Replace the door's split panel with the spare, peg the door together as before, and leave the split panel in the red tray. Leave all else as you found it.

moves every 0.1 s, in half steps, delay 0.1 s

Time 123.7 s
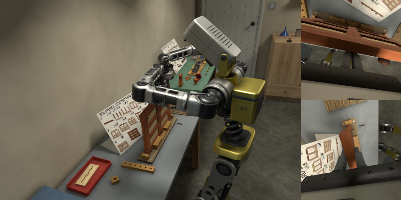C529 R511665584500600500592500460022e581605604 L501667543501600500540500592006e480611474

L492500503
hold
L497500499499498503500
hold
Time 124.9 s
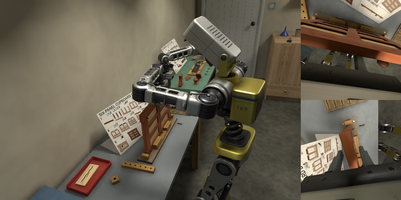C529 R511664584500600500592500460045e581605604 L500667543500600500539500592019e480612474

R500450500 L532494486
R511450498502494499500 L526490488500508500503
R528458496502482499500 L513486494500520500500
R546474494500472500496 L502484499500530500500e502488499
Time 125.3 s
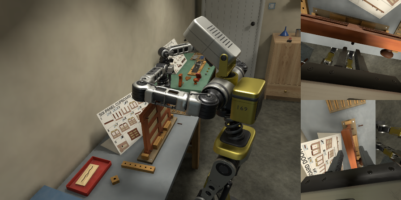C529 R513654583500600501593500464045e582601603 L506665541500600500543500590022e480611473

R560490494500468500500 L500482500500534500500
R562512493499466498500 L500480500500534500505
R555534493499466498500 L498480501500534500500
R542546494500466500497 L497482502500536500503
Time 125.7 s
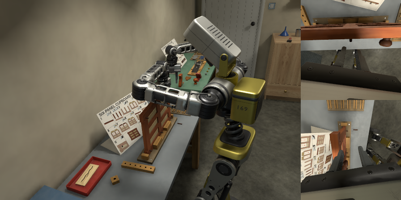C529 R526654582500600500599500488041e592600607 L506661540500600500564500577027e480609473

R526546495500464500500 L496482501500536500500
R515550497499464498500 L494482502500534500503
R509562499499466498500e502526506 L491484501500534500500
R507570500500466500497e502526506 L491486501498536501503
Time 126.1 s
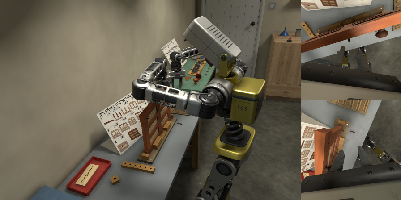C529 R531665581500600500599500515038e597606610 L505657541500600501582500557033e480608473

R507572500500464500500e502528506 L489484502498534501500
R509574499500464500500e498530504 L489484502500534500500
R509574499500466500500 L488486503500534500500
R509572499500466500497 L487488502500534500504
